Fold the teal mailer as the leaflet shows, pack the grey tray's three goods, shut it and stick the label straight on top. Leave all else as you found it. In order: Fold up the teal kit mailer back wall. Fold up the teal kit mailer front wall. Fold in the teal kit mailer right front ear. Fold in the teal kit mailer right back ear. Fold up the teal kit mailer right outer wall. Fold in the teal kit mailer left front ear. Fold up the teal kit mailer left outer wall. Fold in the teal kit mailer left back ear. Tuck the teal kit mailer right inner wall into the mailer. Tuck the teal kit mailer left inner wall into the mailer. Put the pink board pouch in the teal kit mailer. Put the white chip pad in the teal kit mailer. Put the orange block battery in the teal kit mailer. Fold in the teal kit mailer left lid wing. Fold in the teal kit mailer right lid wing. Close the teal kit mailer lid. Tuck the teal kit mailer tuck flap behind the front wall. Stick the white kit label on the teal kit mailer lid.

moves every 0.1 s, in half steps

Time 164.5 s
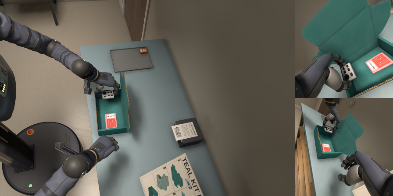C560 R485720311514599508555486582022t515529625i521565626m504565626r488566622l473568609e416687226 L482729382500600499402500480051t515486624i524421625m507421625r490457556l478458551e408715435

L516532430
L507560463498502500500
L503574488
L500574500
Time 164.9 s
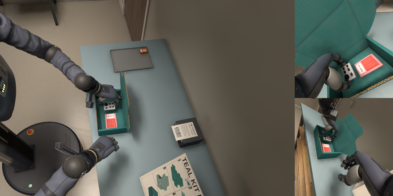C560 R485720311514599508555486582022t515529625i521565626m504565626r488566622l473568609e416687226 L484742374500600499402499481051t515486624i524421625m507421625r490457556l478458551e409717428

L497560503
L500538502
L500518500
L500506500
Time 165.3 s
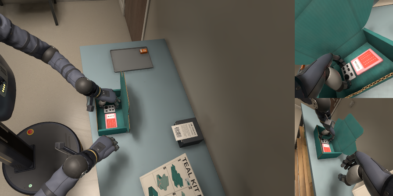C560 R485720311514599508555486582022t515529625i521565626m504565626r488566622l473568609e416687226 L484749374500600499402500481051t515486624i524421625m507421625r490457556l478458551e405719428

hold
hold
Lt500491499i500505499m500504499
Lt501500500i500501500m500501500
Lt500501500i500498500m500498500
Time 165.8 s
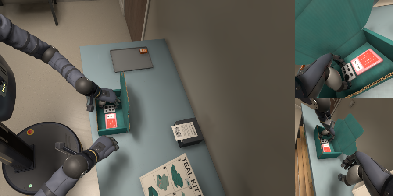C560 R485720311514599508555486582022t515529625i521565626m504565626r488566622l473568609e416687226 L484749374500600499402500481053t515488624i524420625m507420625r490457556l478458551e405719428

Lt500502500i500497500m500497500
Lt500503500i500496500m500496500
Lt500505500i500495500m500495500r500501502l500501501
Lt500503500r501503503l500500503
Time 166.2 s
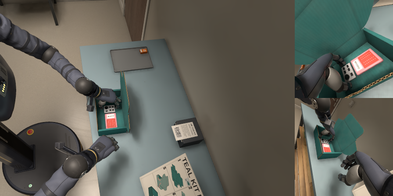C560 R485720311514599508555486582022t515529625i521565626m504565626r488566622l473568609e416687226 L484749374500600499402500481062t515492624i524415625m507415625r490458557l478459552e405719428

Lr500502506l500501504
Lr500501504
Lr500500503l501502504
L500484500r500500502
